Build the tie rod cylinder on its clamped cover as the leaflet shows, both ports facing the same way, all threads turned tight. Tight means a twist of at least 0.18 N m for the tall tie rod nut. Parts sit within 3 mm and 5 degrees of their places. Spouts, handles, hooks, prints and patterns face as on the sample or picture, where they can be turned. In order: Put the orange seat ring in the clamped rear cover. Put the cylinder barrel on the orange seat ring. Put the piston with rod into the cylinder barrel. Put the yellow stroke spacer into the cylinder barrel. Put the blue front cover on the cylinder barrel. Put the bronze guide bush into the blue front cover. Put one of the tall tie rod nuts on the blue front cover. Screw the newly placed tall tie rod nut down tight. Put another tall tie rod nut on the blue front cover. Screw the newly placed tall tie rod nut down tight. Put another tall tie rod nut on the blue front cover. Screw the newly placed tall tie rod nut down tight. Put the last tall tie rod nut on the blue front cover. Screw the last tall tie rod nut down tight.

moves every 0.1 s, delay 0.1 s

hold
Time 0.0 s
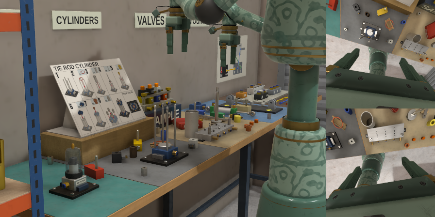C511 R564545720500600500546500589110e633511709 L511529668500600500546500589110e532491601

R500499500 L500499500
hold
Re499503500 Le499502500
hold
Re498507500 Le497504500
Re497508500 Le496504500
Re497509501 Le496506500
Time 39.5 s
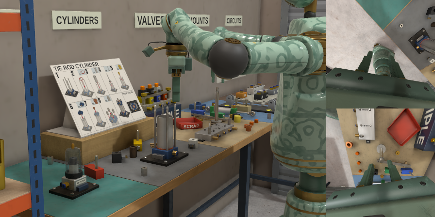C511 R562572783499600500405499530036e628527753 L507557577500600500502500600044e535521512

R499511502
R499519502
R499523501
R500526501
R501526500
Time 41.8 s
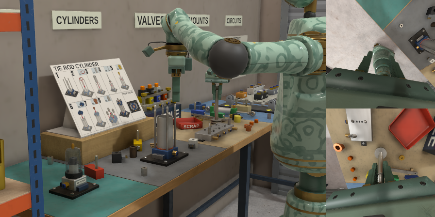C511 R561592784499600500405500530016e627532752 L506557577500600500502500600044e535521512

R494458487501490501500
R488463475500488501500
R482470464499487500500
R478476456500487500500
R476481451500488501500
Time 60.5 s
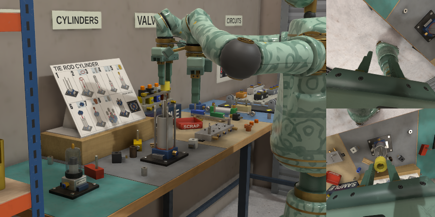C511 R498555649500600500446500416032e552522692 L521558573500600500515500599044e540520505

hold
R501500501
R502500501
hold
R501499501
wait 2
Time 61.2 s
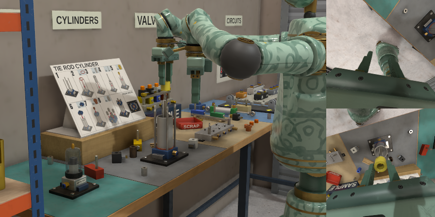C511 R498555650500600500446500416032e552522693 L521558573500600500515500599044e540520505

R500504500
R500510500
R501513499
R501513500
R500513500
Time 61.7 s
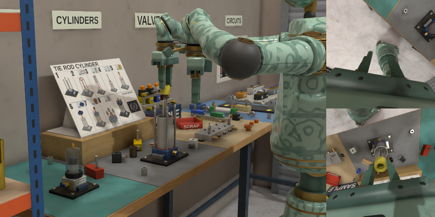C511 R498559650499600500446500416032e553525693 L521558573500600500515500599044e540520505

R500514500e501515498
R501512500
R501511500
hold
R501502500
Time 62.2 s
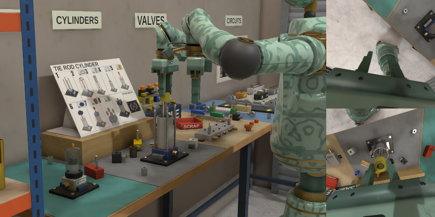C511 R498566650500600500446500416032e553531693 L521558573500600500515500599044e540520505

hold
hold
R500506500
R500513500
R500520500
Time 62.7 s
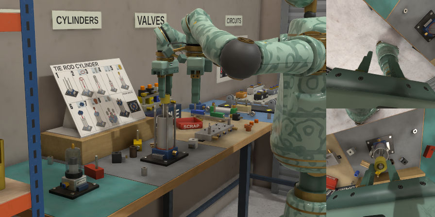C511 R498568650500600500446500416032e553532693 L521558573500600500515500599044e540520505

R501524500
R501527500
R501526500500500501500
R500522500
R500516500
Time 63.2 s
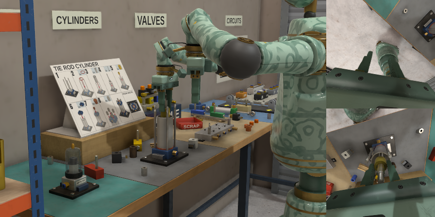C511 R498581650499600500446500416032e555541692 L521558573500600500515500599044e540520505

R501508500
R501502500
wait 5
R500499499
hold
hold
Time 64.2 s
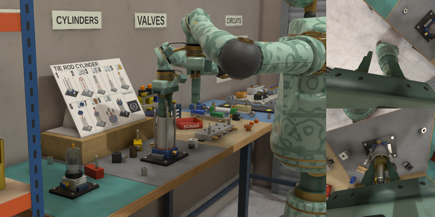C511 R498584650499600500446500416032e556544692 L521558573500600500515500599044e540520505

hold
R501500500500500500510
R501500500500500500508
hold
hold
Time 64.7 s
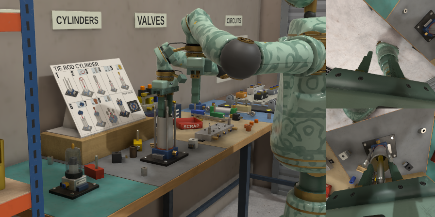C511 R498584650499600500446500416040e556544692 L521558573500600500515500599044e540520505

hold
hold
R500492500
R500484500
R500470501
R501459501
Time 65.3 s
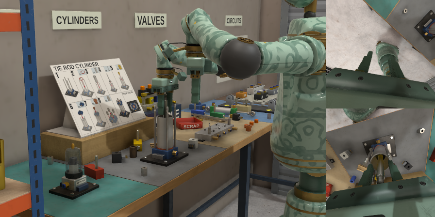C511 R498581650499600500446500416040e555542692 L521558573500600500515500599044e540520505

R500453500
R501457500
R501471504499505499500
R501485511499512498503
R500499520497522496500
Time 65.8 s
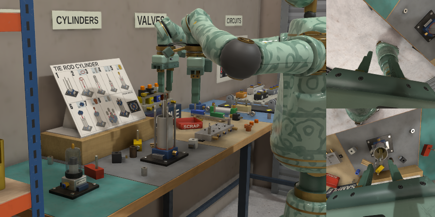C511 R498561650499600500444499417040e553527694 L521558573500600500515500599044e540520505

R500506527496530496504
R501511532495535496500
R501513533494538496500e511509528
R500513534493539497500e513511529
R499512533493538498504e515511529
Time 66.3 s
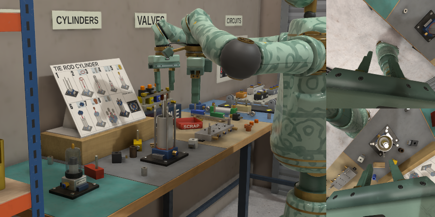C511 R498564664504600491409500458044e556527705 L521558573500600500515500599044e540520505

R499512534493538499500
R498512534493539500500
R498512534493539501500
R497512534493538502504
R497513534494538503500
